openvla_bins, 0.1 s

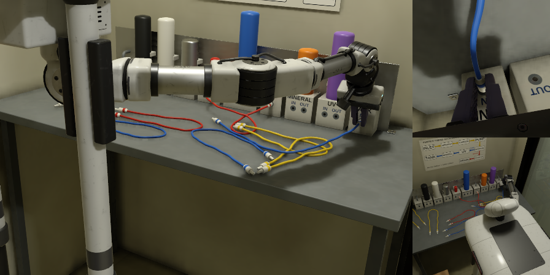R 428 -47 1367, 20 68 70, -86 -21 46, 12. Base. Camera 479, 4 -93 -36

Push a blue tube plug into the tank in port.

130 127 131 128 128 128 1 128 128 128
